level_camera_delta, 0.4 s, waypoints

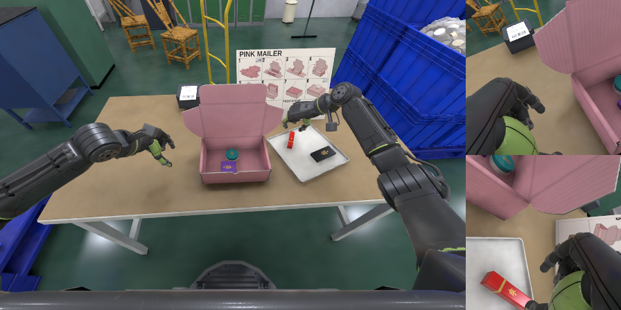R 243 510 535, 7 97 24, -95 -1 31, 26, tips 15 19 125, 15 75 126, 6 44 74, -10 40 66, -22 39 60. L -200 457 358, 34 94 2, 6 0 -100, 37, tips 15 -11 124, 15 -83 125, 6 -44 75, -10 -40 66, -22 -39 59. Base. Head 0 52. Camera 1394, 0 79 61, 100 0 0

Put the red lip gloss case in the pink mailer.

R503529496500499500501t500500500i500499500m500500500r500500500l501500500 L500500500500500500501t500501500i500499500m500500500r500500500l500500500 B500500500 E501500
